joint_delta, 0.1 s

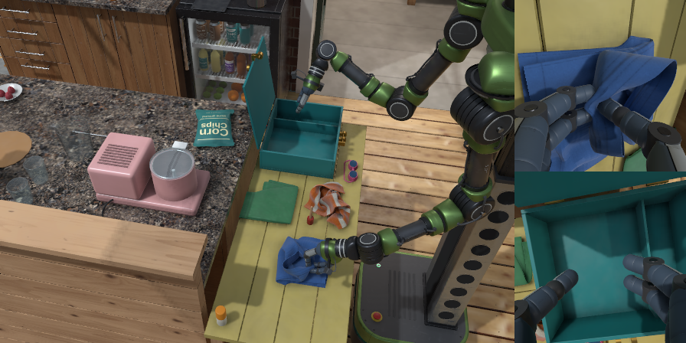R joints 17 15 104 46 -105 89, 587 -284 233, 31 0 -95, -8 -100 -2, 45, tips 0 -31 146, 12 31 147, -12 31 147. L joints 30 -20 100 69 -35 101, 459 327 52, 50 -4 -87, 86 -7 50, 1, tips 0 6 143, 12 -13 146, -12 -11 145. Torso joints 728. Base. Camera 439 1291 1472, 14 -68 -72, -98 -20 -1

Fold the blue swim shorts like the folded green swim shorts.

R500500501500500500499t500500500i500500500m500500500 L517487500547491450499t500476485i500522490m500516493
